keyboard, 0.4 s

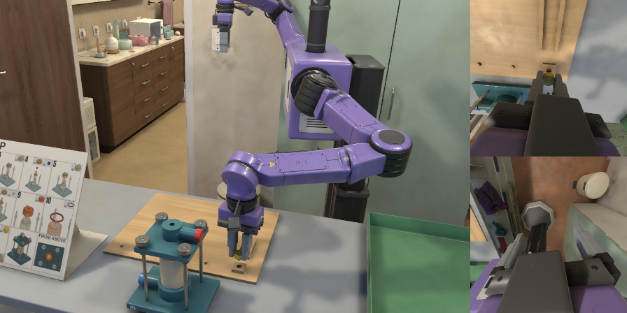R -32 277 1624, 0 100 0, 6 0 100, 94. L 26 614 820, 0 100 0, 93 0 -36, 22. Base. Camera 676, 1 41 91, 100 -3 0

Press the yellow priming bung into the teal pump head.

L> a18 r87 s11 x22
